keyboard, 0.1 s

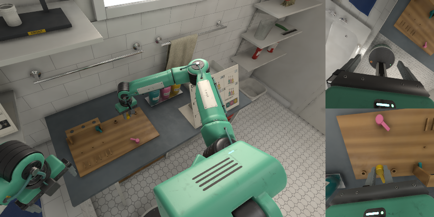R -138 856 623, 0 100 -1, -78 -1 -63, 23. L -269 585 144, 0 100 0, 54 0 84, 110. Base. Camera 957, 6 78 63, 100 -8 0

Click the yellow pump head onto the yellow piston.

R> d13 r7 w14 q7 x22
